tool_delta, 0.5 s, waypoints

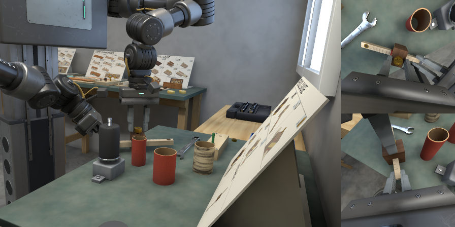R -151 274 756, 68 71 20, 29 -1 -96, 15. L -84 230 777, 0 100 0, -93 0 -36, 33. Camera 306, 1 23 97, 100 -6 0

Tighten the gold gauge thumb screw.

R500500500500500500485 L500501500500500484467
